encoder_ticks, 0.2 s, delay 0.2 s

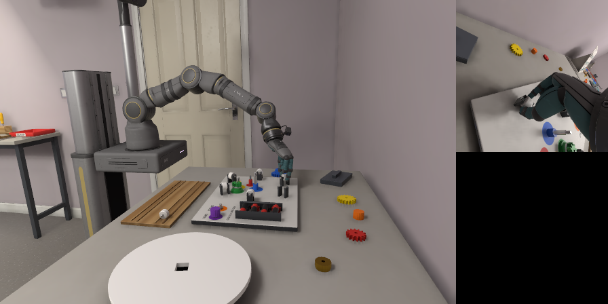R joints -4 61 -23 63 -16 38 67, 643 -163 44, 0 0 -100, 51 -86 0, 12, tips 13 21 104, 13 55 105, 6 37 53. Torso joints 582. Base. Camera 691 -1020 319, -25 94 -22, 97 25 -5
1999,2736,1782,2762,1864,2476,2807,12,13,21,104,13,55,105,6,37,53,582,0,0,2048

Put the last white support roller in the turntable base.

1987,2687,1773,2786,1865,2510,2809,17,13,18,104,13,59,106,6,37,58,582,0,0,2048
